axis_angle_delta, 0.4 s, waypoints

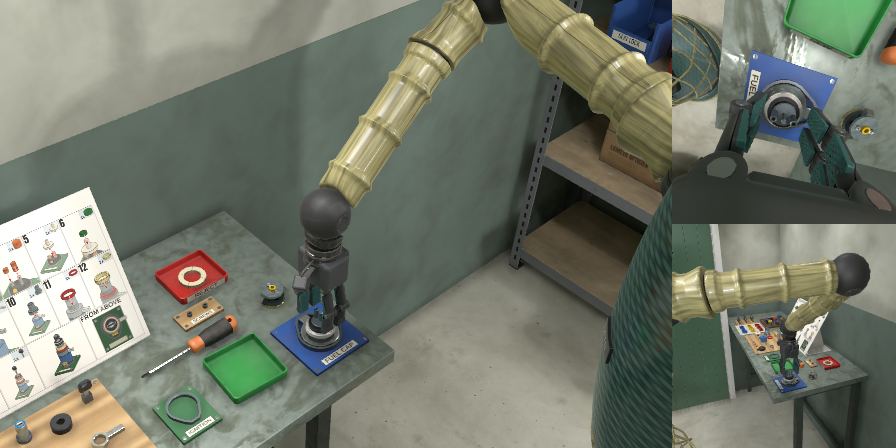R 628 -286 76, 0 0 -100, 82 -58 0, 55. Camera 410 780 1201, 14 -75 -64, -98 -22 4

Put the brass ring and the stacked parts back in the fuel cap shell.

position: 3.2 -2.1 2.5; rotation: -0.65 0.76 -0.06 0.5; gripper: 6.6
